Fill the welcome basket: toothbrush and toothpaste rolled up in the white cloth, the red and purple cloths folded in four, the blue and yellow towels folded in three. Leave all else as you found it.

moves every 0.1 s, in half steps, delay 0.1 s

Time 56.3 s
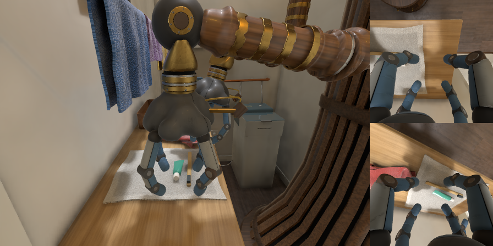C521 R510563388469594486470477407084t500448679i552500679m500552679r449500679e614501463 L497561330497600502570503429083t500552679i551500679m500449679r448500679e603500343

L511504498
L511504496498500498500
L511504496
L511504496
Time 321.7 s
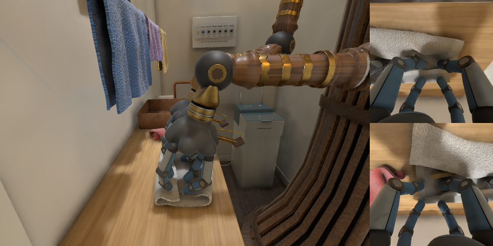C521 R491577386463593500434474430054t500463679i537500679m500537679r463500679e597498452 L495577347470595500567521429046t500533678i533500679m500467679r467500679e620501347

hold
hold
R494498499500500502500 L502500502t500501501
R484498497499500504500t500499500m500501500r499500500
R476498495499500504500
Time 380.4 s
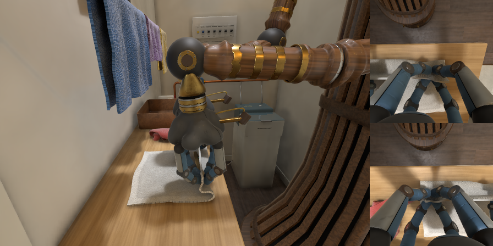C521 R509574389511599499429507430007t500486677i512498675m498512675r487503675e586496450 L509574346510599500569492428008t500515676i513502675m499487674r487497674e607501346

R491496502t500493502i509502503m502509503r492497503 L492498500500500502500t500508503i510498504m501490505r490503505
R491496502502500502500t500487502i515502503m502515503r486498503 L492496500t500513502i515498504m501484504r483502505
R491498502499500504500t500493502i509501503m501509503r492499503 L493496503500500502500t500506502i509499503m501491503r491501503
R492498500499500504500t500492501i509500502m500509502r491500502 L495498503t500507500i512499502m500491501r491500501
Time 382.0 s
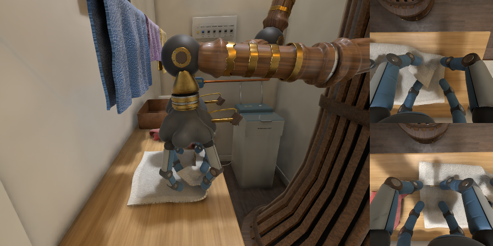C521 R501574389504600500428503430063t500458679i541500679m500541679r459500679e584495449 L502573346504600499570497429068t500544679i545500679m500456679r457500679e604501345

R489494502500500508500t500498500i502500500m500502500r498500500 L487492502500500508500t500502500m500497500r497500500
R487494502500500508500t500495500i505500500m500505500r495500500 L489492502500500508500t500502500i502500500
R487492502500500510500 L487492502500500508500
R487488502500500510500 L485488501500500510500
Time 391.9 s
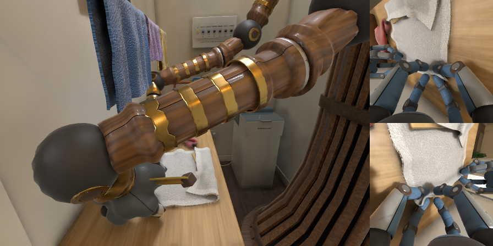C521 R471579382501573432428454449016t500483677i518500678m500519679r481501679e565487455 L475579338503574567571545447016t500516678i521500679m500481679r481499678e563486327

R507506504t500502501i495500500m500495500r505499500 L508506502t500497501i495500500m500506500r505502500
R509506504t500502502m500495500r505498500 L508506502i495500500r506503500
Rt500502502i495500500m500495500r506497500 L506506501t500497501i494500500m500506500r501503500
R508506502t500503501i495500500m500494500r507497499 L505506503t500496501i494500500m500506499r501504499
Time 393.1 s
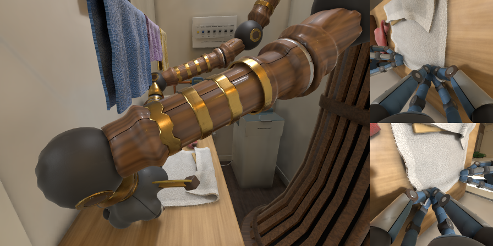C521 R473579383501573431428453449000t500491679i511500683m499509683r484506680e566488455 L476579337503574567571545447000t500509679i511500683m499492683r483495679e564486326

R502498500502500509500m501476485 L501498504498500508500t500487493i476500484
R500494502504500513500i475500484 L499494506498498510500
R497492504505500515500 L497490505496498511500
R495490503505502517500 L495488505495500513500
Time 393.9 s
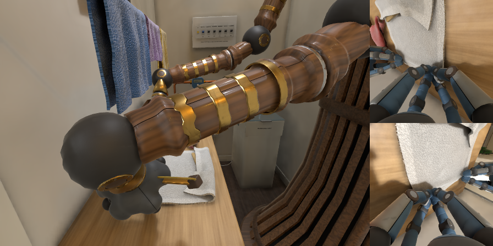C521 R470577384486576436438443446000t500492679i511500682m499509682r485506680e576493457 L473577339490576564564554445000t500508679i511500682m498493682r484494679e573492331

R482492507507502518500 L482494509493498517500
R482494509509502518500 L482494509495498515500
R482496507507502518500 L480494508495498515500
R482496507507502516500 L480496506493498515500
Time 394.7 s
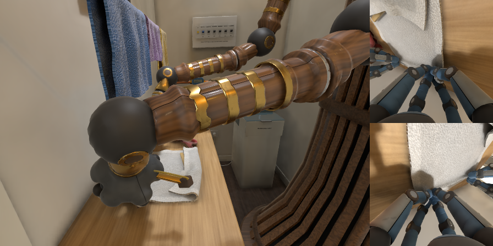C521 R460576387467576444450436442000t500492679i511501682m499509682r484506680e580494457 L464576341473578557553561441000t500508679i511500682m498494682r484494679e579494334

hold
R502498502500500502500
hold
R502500502
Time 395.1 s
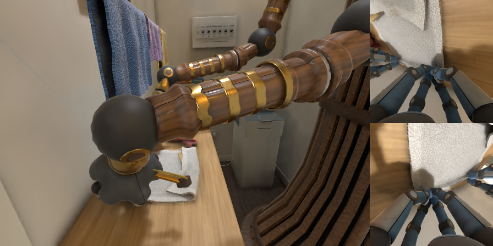C521 R460576387466576445451435442000t500492679i511501682m499509682r484506680e581495457 L463576341472578556553561441000t500508679i511500682m498494682r484494679e579494334

hold
hold
R512486502504502503500 L510490502500500502500
R522474502505504507500 L518480502497500505500
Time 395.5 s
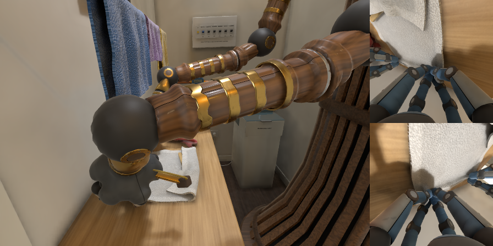C521 R460575387466576445451435442000t500492679i511501682m499509682r484506680e582495457 L464576341472578556553561441000t500508679i511500682m498494682r484494679e580495335

R532468502506504509500 L528470504494498507500
R538462504508504510500 L532466504494498509500
R540460502509504508500 L534466503494498507500r519506489
R543462500509504506500 L534468503495498505500
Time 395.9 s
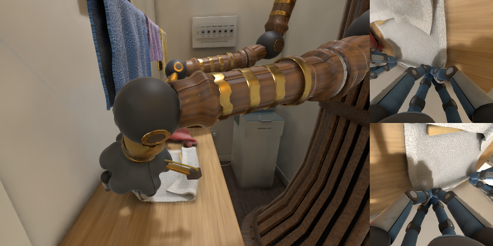C521 R467568387459577450453436439000t500492679i511501682m499509682r485506680e594499459 L469570341467578553550562439000t500508679i511500682m498494682r484494679e592498338

R543466500508504502500 L534472503493498503500
R542468502507504497500 L536474501494498499500
R546468503507504493500 L538474502493496494500
R551468502508504491500 L540474502491496494500
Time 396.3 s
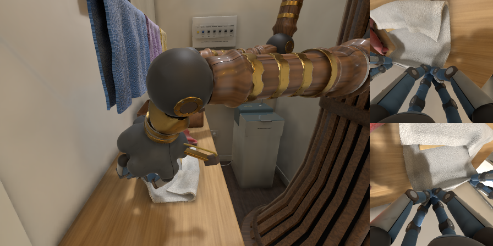C521 R476561387458579456451440437000t500492679i511501682m499509682r485506680e603500460 L477564341466581548551559437000t500508679i511500682m498494682r484494679e601500341

R551472502508504491500 L542478502491498492500
R549478502508504489500 L543484500491498492500
R547490501508504489500 L539490500493496494500
R544498503508504491500 L537498499493496496500
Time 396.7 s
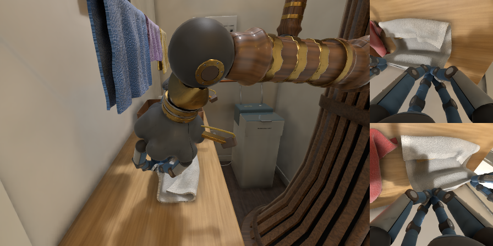C521 R489555387463585463444448435000t500492679i511500682m499509682r485506680e607501461 L487560342469586541556552435000t500508679i511500682m498494682r484494679e609501343

R544504503509504494500 L537502499491496496500
R544508503509502494500 L537506499491498496500
R542510504509502494500 L535508499491498496500
R538512504507504493500 L533508499493496496500
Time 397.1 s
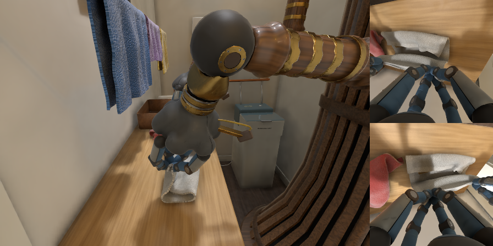C521 R498557387466589469441454434000t500492679i511500682m499509682r485506680e612501462 L495561342470589535558546433000t500508679i511500682m499494682r484494679e616501345

R530512504507502495500 L527508499494496499500
R522510504507502497500 L519506498494498499500
R513506505
L503502496
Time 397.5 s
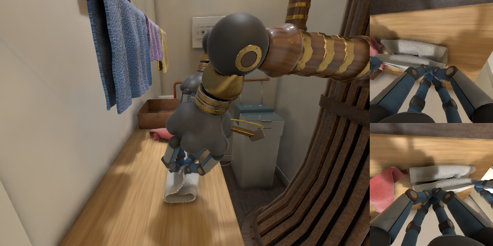C521 R503559387468591473439458433000t500492679i511500682m499509682r485506680e613501462 L499562342471590532559543432000t500508679i511500682m499494682r484494679e620501346

R501500506500500498500
hold
hold
hold
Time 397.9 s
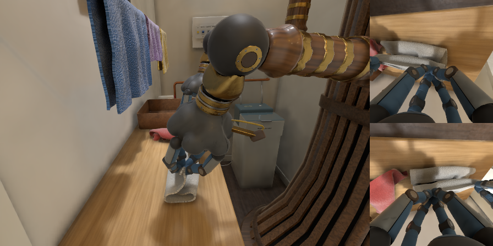C521 R503559387468591473438458433000t500492679i511500682m499509682r485506680e613501462 L499563342471590532559543432000t500508679i511500682m499494682r484494679e620501346

R505496505502500500500 L505496497
R509494506 L507494495496498501500
R511492504504500501500 L509492496494498501500
R513490505504502499500 L511490496
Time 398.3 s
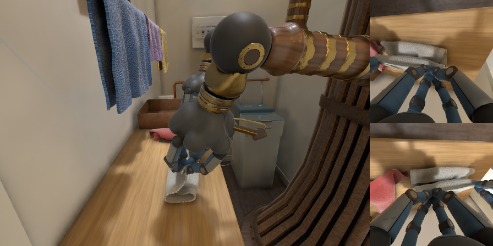C521 R504558387468591473439459433000t500492679i511500682m499509682r485506680e614501462 L500562342471591531560542432000t500508679i511500682m499494682r484494679e622501347

R513488505504502499500 L511490496496498499500
R513490505 L511490496494498499500
R511492506504500499500 L509490496
R509494506 L507494495496498501500
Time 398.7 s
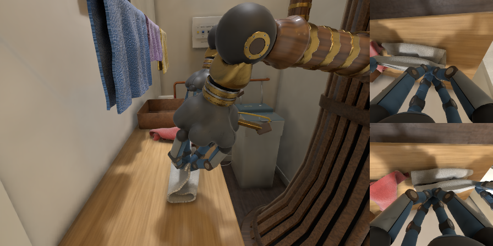C521 R507556387468592476438461432000t500492679i511500682m499509682r485506680e615501462 L502560342471591528560540431000t500508679i511500682m499494682r484494679e624501347

R505496505 L503496495
hold
hold
hold
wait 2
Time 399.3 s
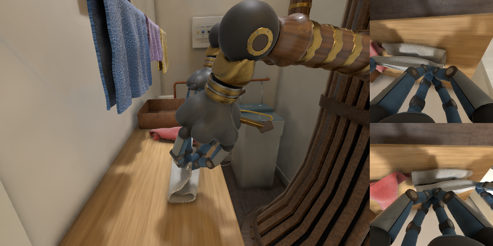C521 R507555387469592476438461432000t500492679i511500682m499509682r485506680e615501462 L503559342471591528560540431000t500508679i511500682m499494682r484494679e625501347

R511508506504502503500 L509506494
R521518506 L517512495498496502500
R527526506504502503500 L522518494495496503500
R529528506505502505500 L524522495495498505500
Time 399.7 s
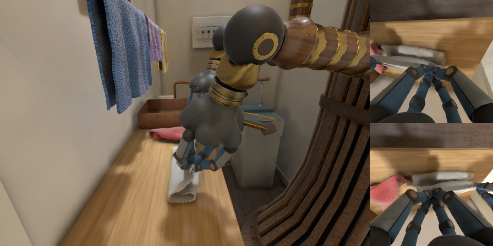C521 R511559387466592478438461432000t500492679i511500682m500509682r485506680e619501464 L506562341469591526560540431000t500508679i512500682m499494682r485494679e628501348

R525530505505502505500 L522524494495498505500
R521532506505502503500 L519524496495496505500e524496515
R517532506505502505500 L515526495495496505500
R517532506505502505500 L513526495495496505500
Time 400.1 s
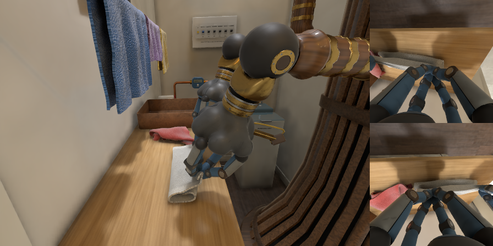C521 R515565387463591481439461431000t500492679i511500682m500509682r485506680e623501465 L510567341466591524560541431000t500508679i512500682m499494682r485494679e635500351

R513530507505502503500 L509526494495498503500
R511530506 L507524495493498503500
R505530505504502501500 L503522495
R502526500504502501500 L502522500496498501500
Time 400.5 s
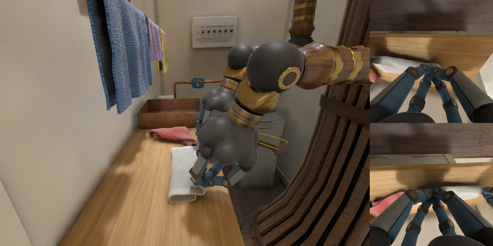C521 R517572388461591484438462431000t500492679i511500682m499508682r485506680e624501465 L511573341464591521560540430000t500508678i512500682m499494682r486498678e637499351

R500524500504500501500 L500520500496498501500
R498522502504500501500 L500516502496498501500
R498518502 L500514502
R500512500502502500500 L500510502498498500500
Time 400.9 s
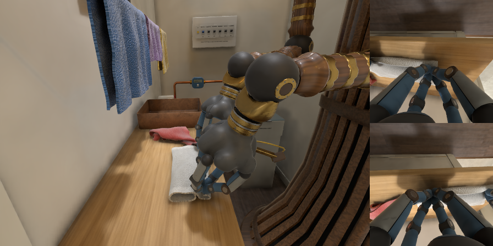C521 R516577388461591487438463430000t500492679i511500682m499508682r485506680e622501465 L510577340463591518560538430000t500508679i512500682m499493682r487499678e637499351

R500506500
R500502502500500500500
R502500502
hold
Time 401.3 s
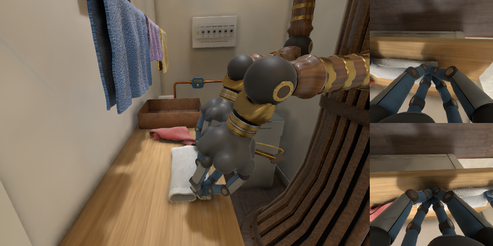C521 R516578388461591487438464431000t500492679i511500682m499508682r485506680e622501464 L510577340463591517561538430000t500508679i512500682m499493682r487499678e637499351

R502498500r521496488 Lm501523487
Rt500509494i481500488m501483489r516496491 Lt500492495i481500488m501516490r513501493
R502498500t500503498i491500493m501494494r510496496 L504498501t500498498i491500494m501505495r507501498
R504496501t500493500i504500497m501507498r500496499 L505498503498502500500t500507500i503500497m501492497r498501501
R504494501t500498500i499500497m501503497r504496499 L505496503t500504500i499501497m501495498r502501500
R504494501t500493500i503500498m500508499r500495498 L504494503t500508501i504501497m500492498r497501500
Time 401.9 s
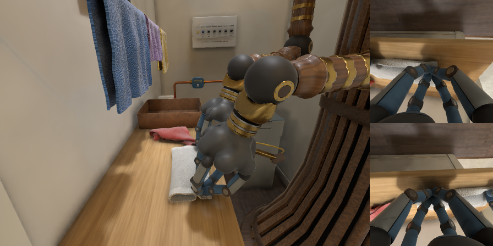C521 R516577388461591487438464431003t500488679i514500680m500511679r484504680e622501464 L511577341464592517561537430002t500511678i514500680m500489680r486500679e637499351

Rt500497500i501500499m500503500r502495498 L504494503t500503501i501500499m500497499r499500500
R502494500t500491499i506500499m500507500r496495497 L503494505t500507500i507500500m500493499r494500500
R502492500502500498500t500495499i503500500m500503500r498497498 L503494505498500502500t500502500i503500501m500497500r497500500
R502492500t500491499i507500500m500507500r492498499 L503494505t500507500i508500500m500492500r493500500
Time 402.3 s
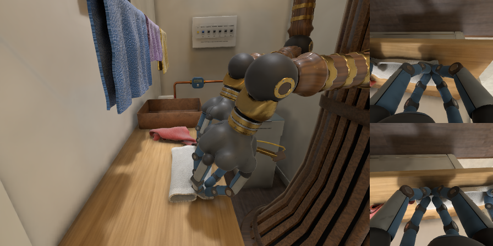C521 R516576387461591488438464430016t500481679i517500679m500516679r483499678e622501464 L511576341463592517561537429015t500518679i517500678m500483678r483500679e638499352

R502492500t500497500m500505500r495501501 L501492504498500500500t500503500i503500500m500497500r497500500
R500490500502502498500t500494500i509500500m500509500r491502501 L501488506496498497500t500507500i507500500m500492500r492500500
R498488500503502495500t500498501i506500500m500506500r495502501 L501486506496498497500t500503500i503500500m500497500r497500500
R496488499504502493500t500494501i508500501m500508501r493501501 L498486508495498495500t500507500i507500500m500492500r492500500
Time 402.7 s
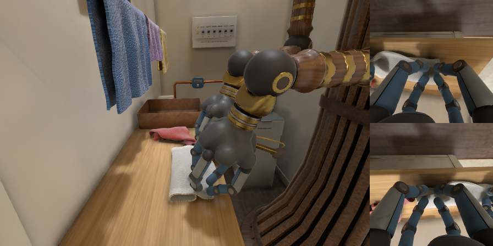C521 R516575387462592490437466430030t500474678i524500679m500524678r476499678e620501463 L511574342464592514561535429027t500524679i523500678m500477678r477500678e638499352

R496486501506502493500t500497501i504500501m500504501r496501501 L498486510495498493500t500503500i503500500m500497500r497500500
R496486501506502493500t500494500i506500500m500506500r494500500 L498484510493498494500t500507500i508500500m500492500r492500500
R496484501506502493500t500499500i502500500m500502500r498500500 L498484510493498494500t500503500i504500500m500497500r497500500
R496486501506502493500t500495500i506500500m500506500r494500500 L498484510493498493500t500507500i508500500m500493500r493500500
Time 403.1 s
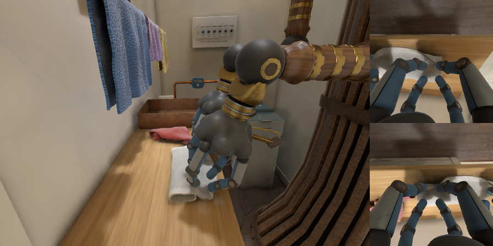C521 R515571388468595494434473430043t500468679i531500679m500531679r469500679e615501461 L510571344468594509564528429042t500531679i530500678m500470678r470500678e636499351

R492486498504500493500t500498500i503500500m500503500r497500500 L498486510495498493500t500503500i503500500m500497500r497500500
R490488500504500491500t500494500i506500500m500506500r494500500 L494490509495498493500t500506500i506500500m500494500r494500500
R487490502504502493500t500498500i502500500m500502500r498500500 L492492511493498493500t500503500i503500500
R484490501504502493500t500496500i505500500m500505500r495500500 L489494512493500493500t500504500i505500500m500495500r495500500
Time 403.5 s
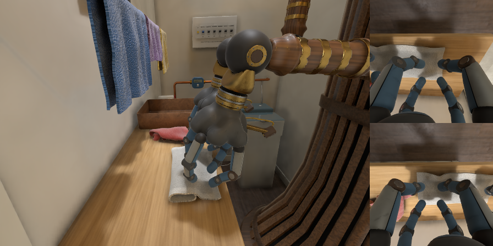C521 R512569387474596497432479430053t500464679i536500679m500536679r464500679e609501459 L509569346474596504567521429053t500537679i536500678m500464678r464500678e632500350

R481492502504500491500t500498500i503500500m500503500r498500500 L487494514495500493500m500496501
R481492502504500493500t500496500i504500500m500504500r496500500 L485494511495498493500t500503500i504500500m500496500r496500500
R484492501503502495500i503500500m500503500 L488494508495498493500m500498500
L495496505t500502500m500499500
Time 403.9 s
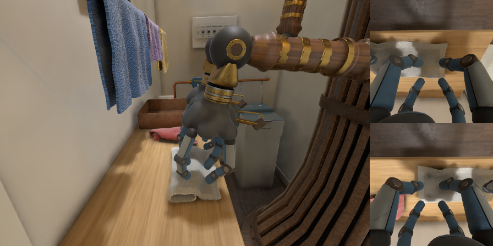C521 R509568388479598500430485430059t500460679i539500679m500539679r461500679e602500456 L506568348478598501568516429060t500539679i540500678m500460678r460500678e625501349

hold
R504498503
hold
R502500502t500501500i499500500m500499500 Lt500499500i499500500r501500500
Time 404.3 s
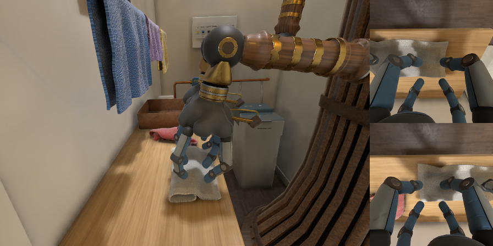C521 R508568388480598500430486430062t500459679i541500679m500541679r460500679e601500456 L506568348479598500568514429062t500541679i541500678m500460679r459500678e625501349

R500506502 L500504498t500497499i497500499m500504499r504500499
R500512502r501500500 L499512496t500499500i499500500m500501500r501500500
R500516502 L501516496500500498500t500498499i498500499m500503499r502500499
R502520502500498498500t500501500i499500500 L503518496t500496499i493500498m500507498r506500498
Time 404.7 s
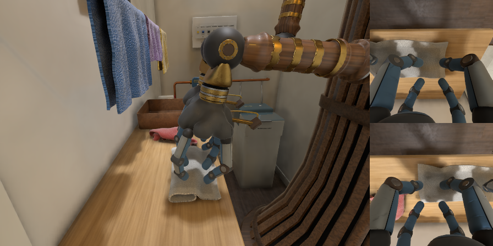C521 R508570388480598500430486430060t500460679i540500679m500540679r460500679e601500456 L506570347480598500568514428058t500539678i539500678m500461678r461500678e624501349

R502520502m500499500r501500500 L501518496t500501500i501500500m500500501r500500501
R502518502 L500518498t500497499i496500499m500504499r505500499
R502518500 L502516500t500502501i503500502m500496501r497500501
R502516500 L504514501500500500500m500497501r498500501
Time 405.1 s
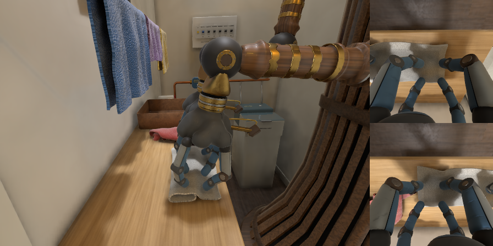C521 R507574388481598501430487430059t500461679i539500679m500539679r461500679e600499455 L506574346480598500569514429053t500537677i536500677m500465678r465500678e624501349

R504514503 L504514501
R502512502 L502514500
R502510500 L502514500m501497501
R502508500 L504514501m502496502
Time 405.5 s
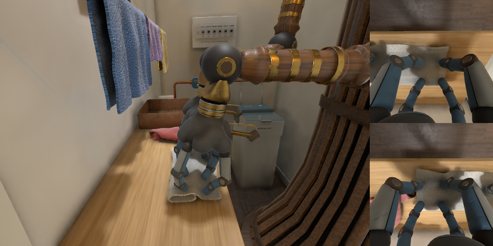C521 R507577388480598500430486430059t500461679i539500679m500539679r461500679e600499455 L505576346480598501568515429056t500539678i538500679m499463677r462500679e624501349

Rm500499500 L506514501m502496503
R502504502
Lm503496503
Rm501499500 Lm504495504
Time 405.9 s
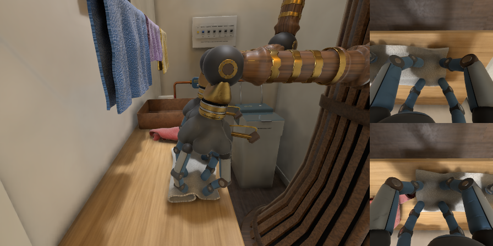C521 R507578388480598500430486430059t500461679i539500679m499539679r461500679e600499455 L505577346479598501568516429057t500539678i538500679m498463677r462500679e624501349

L504512501499502496500
L506510499507502495500m505495504
L506508499515504495500
L506506499517504495500m506494504
